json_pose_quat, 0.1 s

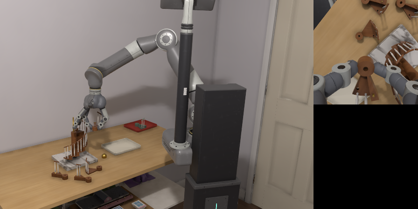R 314 494 250, 0 2 -100, 38 92 2, 21, tips 0 -23 175, 30 98 175, 0 21 177, -30 98 175. Base. Camera -1366 643 873, 92 -26 -29, -26 -96 4
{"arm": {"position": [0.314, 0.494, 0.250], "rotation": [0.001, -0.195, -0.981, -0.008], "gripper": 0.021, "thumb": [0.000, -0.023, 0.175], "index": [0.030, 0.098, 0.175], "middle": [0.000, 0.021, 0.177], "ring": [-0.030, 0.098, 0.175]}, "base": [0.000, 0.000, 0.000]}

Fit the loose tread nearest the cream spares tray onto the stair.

{"arm": {"position": [0.352, 0.533, 0.284], "rotation": [0.002, -0.109, -0.994, -0.008], "gripper": 0.006, "thumb": [0.000, -0.001, 0.166], "index": [0.030, 0.095, 0.176], "middle": [0.000, -0.013, 0.161], "ring": [-0.030, 0.095, 0.177]}}
